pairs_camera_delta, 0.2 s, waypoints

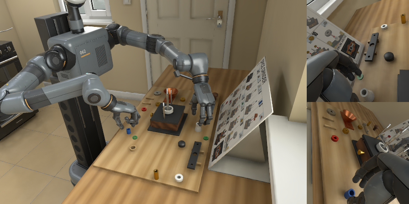R -109 92 929, 7 85 52, 88 -30 37, 28, tips 17 24 124, 26 69 125, 6 69 124, -13 40 67. L 181 60 907, -7 86 50, -32 -50 81, 57, tips 16 -10 123, 27 -83 125, 6 -83 124, -13 -40 67. Base. Camera 610, -7 -85 -52

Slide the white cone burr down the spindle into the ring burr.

R: position x=+0 y=+0 z=+0 grip=-1 thumb thumb_x=+0 thumb_y=+0 thumb_z=+0 index index_x=+0 index_y=-1 index_z=+0 middle middle_x=+0 middle_y=+0 middle_z=+0 ring ring_x=+0 ring_y=+0 ring_z=+0 | L: position x=+0 y=+5 z=+3 rotation rx=-0.1 ry=+0.0 rz=-0.2 grip=-1 thumb thumb_x=+0 thumb_y=+0 thumb_z=+0 index index_x=+0 index_y=+0 index_z=+0 middle middle_x=+0 middle_y=+0 middle_z=+0 ring ring_x=+0 ring_y=+0 ring_z=+0 | base forward=+0 left=+0 turn_left=+0.0
